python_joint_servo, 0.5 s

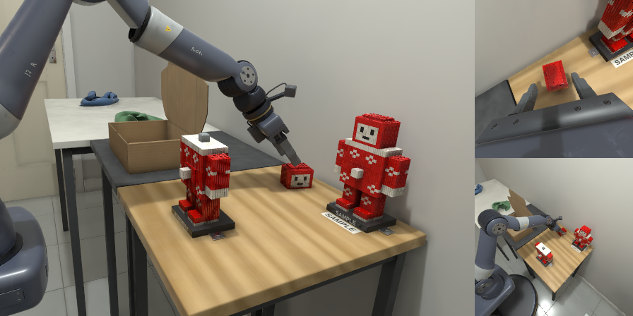R joints 5 41 73 -19 29 28, 700 -91 80, 58 -21 -78, -34 -94 0, 70. Torso joints 355. Base. Camera 132 -676 321, 55 78 -30, 82 -56 6
arm.servo_j([0.088, 0.722, 1.281, -0.327, 0.507, 0.492])
arm.gripper.move(0.070)
torso.move(0.355)
base.move(0.000, 0.000, 0.000)

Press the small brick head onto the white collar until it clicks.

arm.servo_j([0.093, 0.758, 1.267, -0.335, 0.486, 0.496])
